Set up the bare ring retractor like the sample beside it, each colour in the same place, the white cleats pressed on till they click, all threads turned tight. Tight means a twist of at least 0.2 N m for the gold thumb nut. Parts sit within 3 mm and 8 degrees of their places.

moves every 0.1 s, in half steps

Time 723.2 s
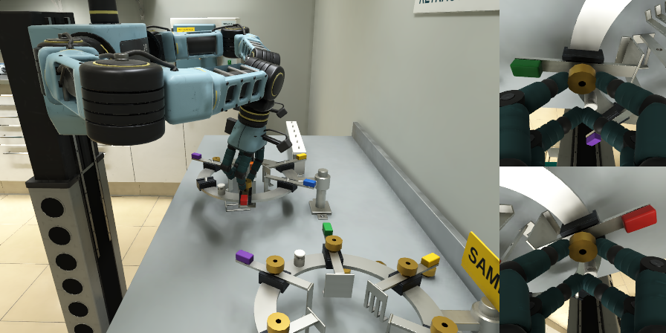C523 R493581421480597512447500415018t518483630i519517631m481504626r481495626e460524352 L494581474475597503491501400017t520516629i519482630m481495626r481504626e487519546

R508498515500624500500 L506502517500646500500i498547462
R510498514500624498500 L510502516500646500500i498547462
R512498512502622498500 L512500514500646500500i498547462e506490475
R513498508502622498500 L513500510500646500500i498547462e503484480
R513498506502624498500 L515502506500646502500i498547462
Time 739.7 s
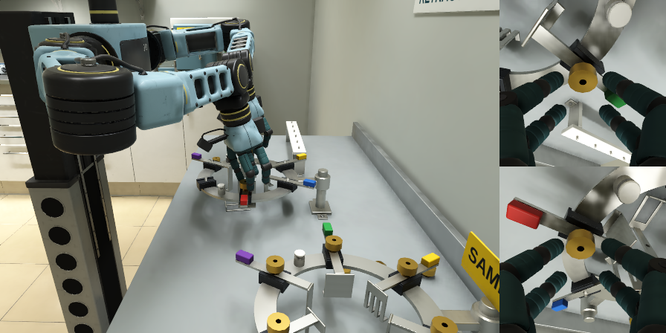C523 R500581421521597512449500586033t519475631i519525631m481525631r481476631e452525347 L501581477516597518427500568035t519526631i519475631m481475631r481525631e488514543

R488498512500376500500 L482500510500352498500e505506477
R486498512500376500500e502494500 L479500505500354500500
R485498508500376500500 L479498503500354500500
R483498506500376500500 L480498497500354500500
R481498503500376500500 L482500496500352500500
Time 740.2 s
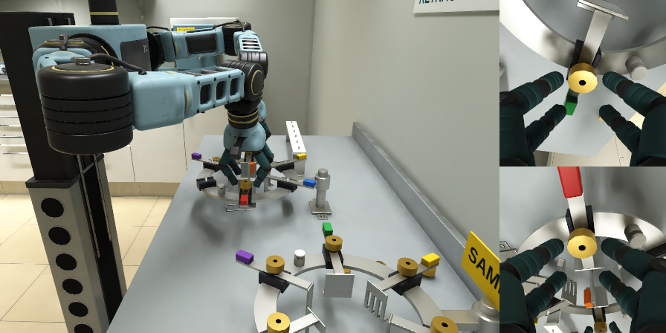C523 R497581423502597524401500510033t519475631i519525631m481525631r481475631e452525347 L496581478491597522407500465035t519526631i519475631m481475631r481525631e488516540

R482498499500376500500 L485500492500352500500
R484498496500376500500 L487500490500352500500
R485500494500376500500 L490498486500354500500
R487500492500376500500e535498523 L494498485500354500500e488500541
R489500490500376500500e535494525 L498498484500354500500e486494540
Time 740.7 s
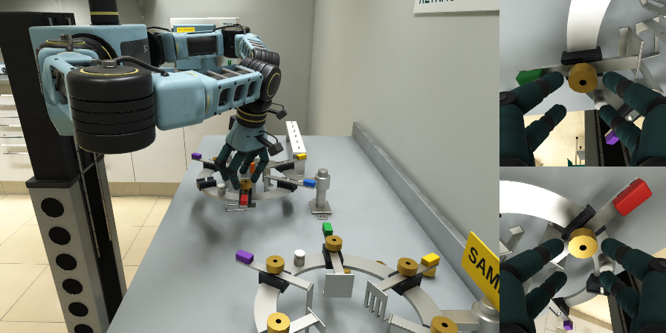C523 R493581422482597516433500426033t519475631i519525631m481525631r481475631e458526351 L494581474476597502491500400035t519526631i519475631m481475631r481525631e487519547

R491498489500376500500 L502500484500352500500e484490542
R494498487500376500500 L506500485500352500500
R496498485500376500500 L508500487498352500500
R500498486500376500500 L512498489498354500500
R502498486500376500500 L513498494498354500500
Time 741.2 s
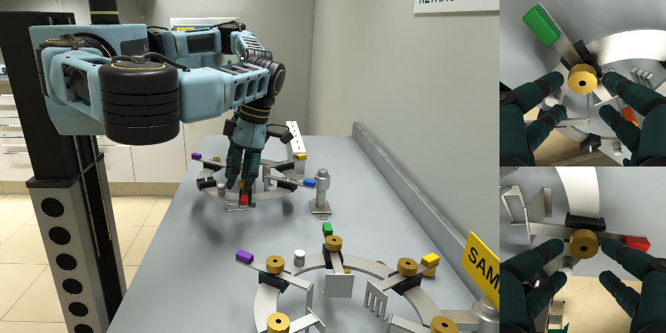C523 R492581418476597495521500402033t519475631i519525631m481525631r481475631e465525356 L496581470488597480586499448035t519526631i519475631m481475631r481525631e483516555

R504500486498376500500e520490519 L515498496498354502500
R506500487498376500500 L516498500498352502500
R509498491500376500500 L516498504500352502500
R511498493500376500500t500506500i500495500m500495500r500505500 L513500508500352500500t499495500i500506500m500505500r500494500
R513502496500378500500t500510500i500490500r500509500 L512502512500352500500t500496500i500505499m500505499r500495499e510480471
